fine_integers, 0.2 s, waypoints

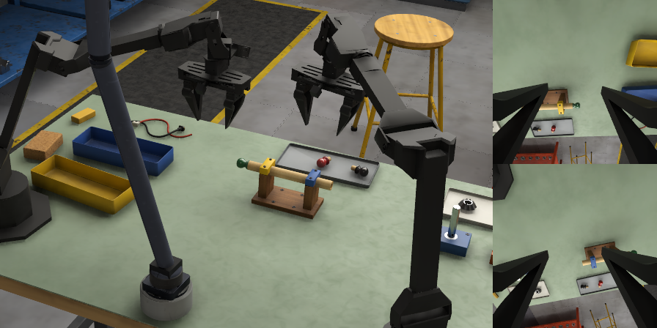R 307 -166 304, -3 3 -100, 5 100 3, 66. L 276 64 264, 0 -2 -100, 3 100 -2, 66. Camera -1017 -684 1049, 76 39 -51, 48 -88 4
30704,-16584,30375,-785,-31129,-472,6600,27628,6391,26380,428,31386,-328,6600

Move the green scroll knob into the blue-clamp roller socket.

30838,-16269,30201,-1387,-31237,-463,6600,27507,6717,25771,475,31480,-64,6600
